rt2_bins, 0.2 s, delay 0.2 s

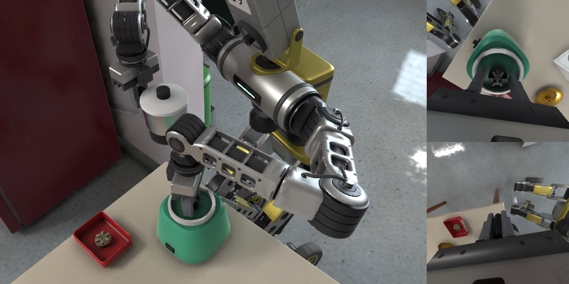R 361 -114 973, 0 0 -100, -96 -28 0, 16. L 385 173 895, 0 0 -100, 71 70 0, 48. Base. Camera 624 630 1609, -38 -59 -72, -84 55 0

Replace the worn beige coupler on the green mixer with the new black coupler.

0 128 128 128 128 128 128 255 128 128 128 128 128 213 143 128 128 128
